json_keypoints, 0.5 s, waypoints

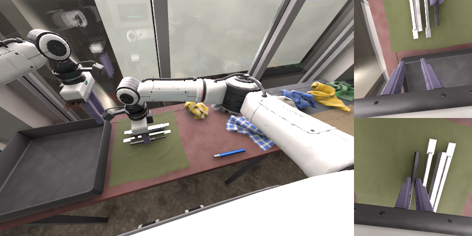R 443 42 819, 0 0 -100, 100 0 0, 13. L 538 202 917, 0 -1 -100, -100 0 0, 41. Base. Head -14 49. Camera 146 -19 1277, 64 -16 -75, -25 -97 0
{"right": {"points": [443.9, 41.6, 939.3, 427.0, 41.8, 819.4, 459.8, 41.9, 819.3]}, "left": {"points": [538.6, 202.9, 1037.2, 507.6, 202.1, 917.3, 568.5, 202.1, 917.1]}, "base": [0.0, 0.0, 0.000], "head": [-0.248, 0.851]}

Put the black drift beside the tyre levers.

{"right": {"points": [457.7, 41.8, 938.7, 447.2, 42.2, 818.8, 467.3, 42.2, 818.7]}, "left": {"points": [539.6, 202.5, 1037.3, 507.5, 201.5, 917.7, 568.4, 202.1, 916.9]}}
